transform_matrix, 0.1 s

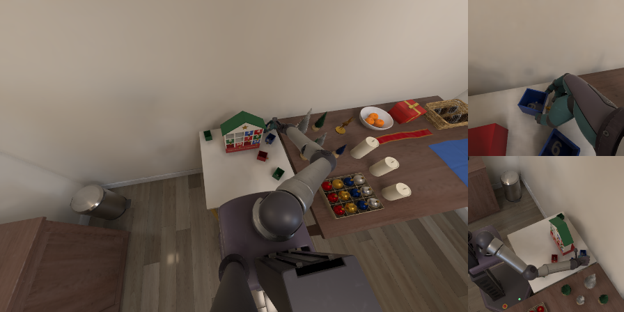R 706 -240 36, 29 53 -80, 88 -48 0, 30, tips 16 15 124, 15 75 126, 6 44 73, -10 40 65, -22 39 58. Base. Camera 8 139 935, 49 -9 -87, -19 -98 0
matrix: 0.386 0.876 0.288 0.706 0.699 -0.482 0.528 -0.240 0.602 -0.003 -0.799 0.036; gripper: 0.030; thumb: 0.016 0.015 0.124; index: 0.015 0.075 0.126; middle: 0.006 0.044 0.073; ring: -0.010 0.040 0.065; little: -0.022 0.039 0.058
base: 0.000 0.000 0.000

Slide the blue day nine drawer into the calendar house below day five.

matrix: 0.387 0.876 0.288 0.706 0.699 -0.482 0.528 -0.240 0.601 -0.003 -0.799 0.036; gripper: 0.014; thumb: 0.016 0.033 0.121; index: 0.017 0.058 0.122; middle: 0.006 0.044 0.070; ring: -0.010 0.040 0.062; little: -0.020 0.040 0.056
